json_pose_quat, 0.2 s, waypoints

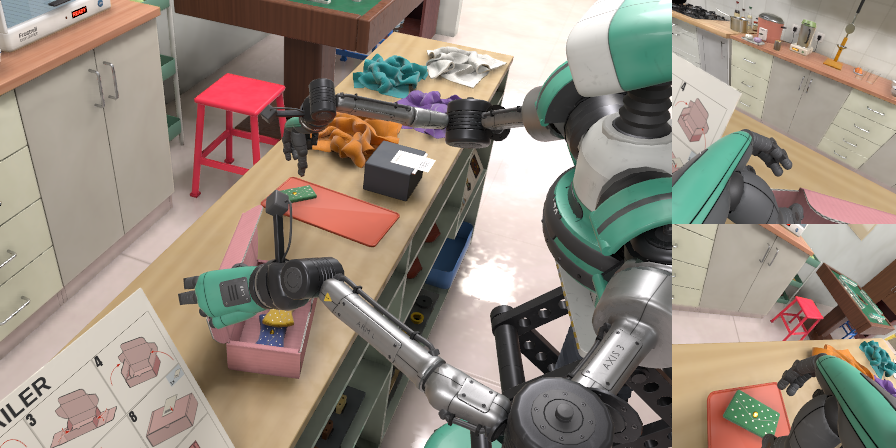R 581 -368 102, 0 1 -100, 44 -90 -1, 53, tips 15 13 124, 23 81 126, 7 81 125, -10 40 66, -22 40 59. L 622 156 203, 26 -71 -65, -91 -40 8, 40, tips 15 -19 124, 24 -74 125, 6 -74 125, -10 -40 66, -21 -39 60. Base. Camera 410 885 873, 5 -80 -59, -99 -10 5
{"right": {"position": [0.581, -0.368, 0.102], "rotation": [0.006, -0.974, -0.225, 0.000], "gripper": 0.053, "thumb": [0.015, 0.013, 0.124], "index": [0.023, 0.081, 0.126], "middle": [0.007, 0.081, 0.125], "ring": [-0.010, 0.040, 0.066], "little": [-0.022, 0.040, 0.059]}, "left": {"position": [0.622, 0.156, 0.203], "rotation": [0.257, 0.771, -0.482, 0.328], "gripper": 0.040, "thumb": [0.015, -0.019, 0.124], "index": [0.024, -0.074, 0.125], "middle": [0.006, -0.074, 0.125], "ring": [-0.010, -0.040, 0.066], "little": [-0.021, -0.039, 0.060]}, "base": [0.000, 0.000, 0.000]}

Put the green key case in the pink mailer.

{"right": {"position": [0.583, -0.376, 0.076], "rotation": [0.002, -0.976, -0.218, 0.001], "index": [0.023, 0.080, 0.126], "middle": [0.007, 0.080, 0.125]}, "left": {"position": [0.622, 0.157, 0.203], "little": [-0.021, -0.040, 0.059]}}
